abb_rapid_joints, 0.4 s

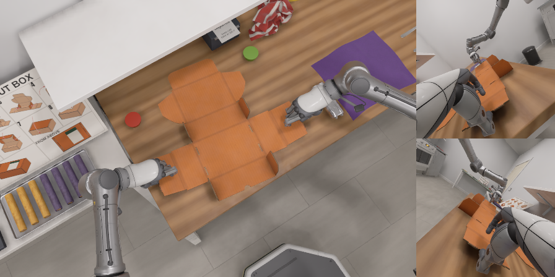R joints 32 58 -29 101 110 -62 -57, 594 -240 39, 5 33 -94, 13 93 34, 24, tips 15 22 122, 17 78 123, 7 47 80, -11 44 71. L joints 48 45 -35 74 115 -81 -74, 659 207 38, -5 -33 -94, 13 93 -34, 25, tips 15 -21 123, 17 -77 124, 7 -47 80, -11 -43 71. Torso joints 718. Base. Camera 362 193 1136, 29 -14 -95, -53 -85 -3
T_ROB_R: MoveAbsJ [31.6,57.7,-29.3,100.6,110.5,-61.6,-56.7], vmax, fine, tool0;
T_ROB_R: g_MoveTo 24.1;
T_ROB_R: Set_thumb [15.0,22.0,121.9];
T_ROB_R: Set_index [17.1,77.6,123.1];
T_ROB_R: Set_middle [6.6,46.9,79.8];
T_ROB_R: Set_ring [-10.9,43.5,71.3];
T_ROB_L: MoveAbsJ [48.3,44.8,-34.6,73.6,114.8,-81.1,-74.1], vmax, fine, tool0;
T_ROB_L: g_MoveTo 25.3;
T_ROB_L: Set_thumb [14.8,-20.8,122.5];
T_ROB_L: Set_index [17.1,-77.4,123.6];
T_ROB_L: Set_middle [6.6,-47.1,80.2];
T_ROB_L: Set_ring [-11.1,-43.3,70.8];
Set_torso [717.9];
Set_base [0.0,0.0,0.0];

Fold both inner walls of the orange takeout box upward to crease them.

T_ROB_R: MoveAbsJ [33.7,58.3,-29.0,103.3,110.2,-61.6,-52.3], vmax, fine, tool0;
T_ROB_R: g_MoveTo 8.2;
T_ROB_R: Set_thumb [16.0,28.2,121.9];
T_ROB_R: Set_index [17.1,77.7,123.2];
T_ROB_R: Set_middle [7.1,47.0,80.1];
T_ROB_R: Set_ring [-10.4,43.5,71.4];
T_ROB_L: MoveAbsJ [49.3,45.8,-33.9,77.8,115.3,-80.6,-69.6], vmax, fine, tool0;
T_ROB_L: g_MoveTo 8.5;
T_ROB_L: Set_thumb [15.8,-28.3,121.5];
T_ROB_L: Set_index [17.0,-77.1,123.6];
T_ROB_L: Set_middle [6.6,-47.1,79.5];
Set_base [0.1,-0.2,0.0];
